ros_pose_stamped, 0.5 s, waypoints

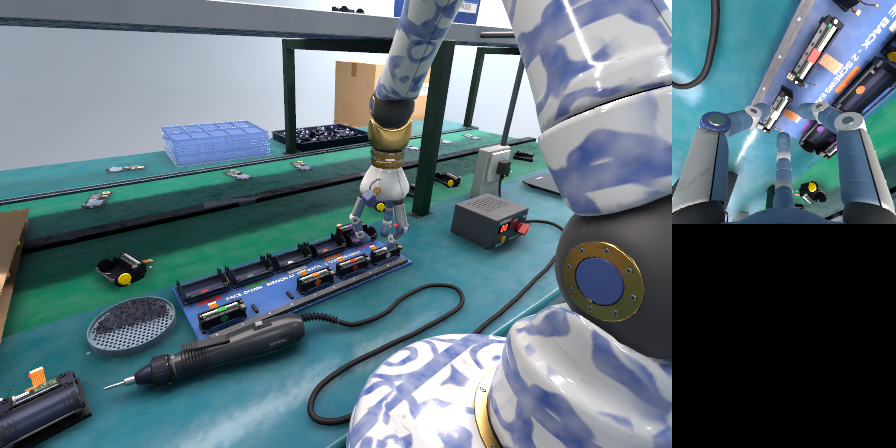R 472 -191 61, 0 -1 -100, 100 -5 0, 38, tips 0 -27 147, 23 14 147, -24 13 147. Base. Camera 41 283 399, 69 -57 -44, -63 -78 3
pose: {position: {x: 0.4720, y: -0.1907, z: 0.0615}, orientation: {x: 0.725, y: 0.689, z: -0.003, w: 0.006}}
gripper: {position: 0.0380}
thumb: {thumb_x: 0.0000, thumb_y: -0.0270, thumb_z: 0.1467}
index: {index_x: 0.0233, index_y: 0.0135, index_z: 0.1466}
middle: {middle_x: -0.0237, middle_y: 0.0130, middle_z: 0.1466}
base: {forward: 0.0000, left: 0.0000, turn_left: 0.000}

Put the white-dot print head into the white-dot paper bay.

pose: {position: {x: 0.4710, y: -0.1904, z: 0.0370}, orientation: {x: 0.722, y: 0.692, z: 0.001, w: 0.005}}
gripper: {position: 0.0283}
thumb: {thumb_x: 0.0000, thumb_y: -0.0235, thumb_z: 0.1452}
index: {index_x: 0.0193, index_y: 0.0110, index_z: 0.1451}
middle: {middle_x: -0.0197, middle_y: 0.0115, middle_z: 0.1451}
base: {forward: 0.0001, left: 0.0000, turn_left: 0.000}
